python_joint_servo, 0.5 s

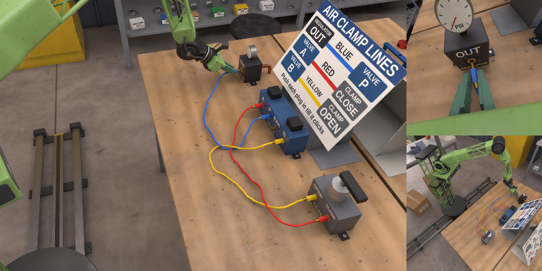R joints -14 67 98 45 -38 -14, 1031 132 41, 72 -27 -64, -36 -93 0, 14. Torso joints 816. Base. Camera 251 -721 886, 41 55 -73, 81 -59 0
arm.servo_j([-0.244, 1.164, 1.703, 0.793, -0.665, -0.253])
arm.gripper.move(0.014)
torso.move(0.816)
base.move(0.000, 0.000, 0.000)

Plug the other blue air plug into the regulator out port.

arm.servo_j([-0.240, 1.167, 1.686, 0.801, -0.654, -0.267])
arm.gripper.move(0.000)
